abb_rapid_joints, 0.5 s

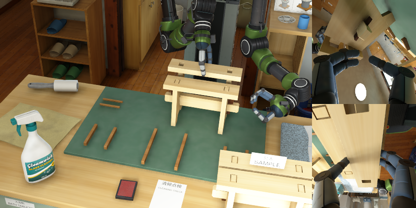R joints -38 16 128 -20 -102 -149, 460 49 236, 7 17 -98, -100 2 -7, 66, tips 0 -42 145, 12 41 147, -12 41 147. L joints 37 -5 96 72 -72 -138, 502 246 124, 41 -90 14, 75 25 -61, 19, tips 0 19 129, 12 -18 130, -12 -18 130. Torso joints 654. Base. Camera 1877 193 1058, -79 -19 -58, -24 97 2
T_ROB_R: MoveAbsJ [-38.5,16.2,127.8,-20.3,-102.1,-149.2], vmax, fine, tool0;
T_ROB_R: g_MoveTo 65.7;
T_ROB_R: Set_thumb [0.0,-41.7,144.8];
T_ROB_R: Set_index [11.5,41.1,146.6];
T_ROB_R: Set_middle [-11.5,41.1,146.6];
T_ROB_L: MoveAbsJ [37.0,-5.3,96.1,72.4,-71.8,-138.3], vmax, fine, tool0;
T_ROB_L: g_MoveTo 19.4;
T_ROB_L: Set_thumb [0.0,18.6,129.0];
T_ROB_L: Set_index [11.5,-17.8,130.4];
T_ROB_L: Set_middle [-11.5,-18.0,130.4];
Set_torso [654.1];
Set_base [0.0,0.0,0.0];

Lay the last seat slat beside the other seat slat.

T_ROB_R: MoveAbsJ [-38.9,15.5,128.3,-20.0,-102.6,-148.8], vmax, fine, tool0;
T_ROB_R: g_MoveTo 51.2;
T_ROB_R: Set_thumb [0.0,-11.2,137.9];
T_ROB_R: Set_index [11.5,15.1,141.6];
T_ROB_R: Set_middle [-11.5,15.0,141.6];
T_ROB_L: g_MoveTo 19.7;
T_ROB_L: Set_thumb [0.0,18.3,128.9];
T_ROB_L: Set_index [11.5,-18.0,130.4];
T_ROB_L: Set_middle [-11.5,-18.2,130.5];
Set_base [0.0,0.1,0.0];
